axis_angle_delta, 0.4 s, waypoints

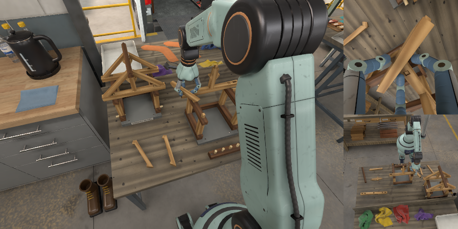R 538 -32 1008, 0 0 -100, 46 -89 0, 46, tips 0 -31 147, 26 16 146, -27 15 146. Base. Head -17 53. Camera 43 188 1526, 58 -18 -80, -30 -96 0

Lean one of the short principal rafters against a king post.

position: 0.0 0.0 0.0; gripper: 2.2; thumb: 0.0 1.4 0.0; index: -1.5 -0.9 0.0; middle: 0.3 -0.1 0.1
head: 0.1 0.0
